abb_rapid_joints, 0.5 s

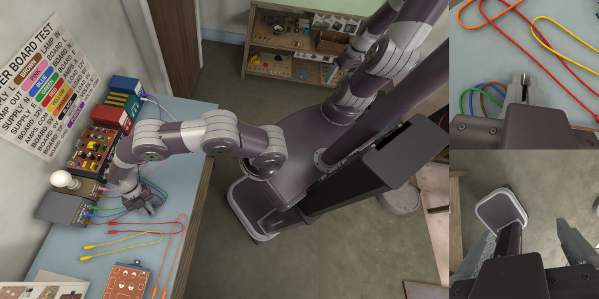R joints 52 -10 22 137 0 31 -31, 189 -353 226, 0 0 -100, -35 -94 0, 94. L joints 60 58 28 63 -33 53 144, 183 594 19, -51 0 -86, 2 100 -1, 11. Torso joints 756. Base. Camera -81 448 872, 35 -27 -90, -56 -83 4
T_ROB_R: MoveAbsJ [51.9,-9.8,21.9,137.1,-0.3,30.7,-31.3], vmax, fine, tool0;
T_ROB_R: g_MoveTo 94.0;
T_ROB_L: MoveAbsJ [59.8,57.5,27.8,62.7,-33.1,53.3,144.3], vmax, fine, tool0;
T_ROB_L: g_MoveTo 11.1;
Set_torso [756.2];
Set_base [0.0,0.0,0.0];

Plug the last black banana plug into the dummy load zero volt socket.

T_ROB_L: MoveAbsJ [59.8,56.8,27.8,63.2,-33.1,53.4,144.2], vmax, fine, tool0;
T_ROB_L: g_MoveTo 0.4;
Set_base [-0.1,0.1,0.0];
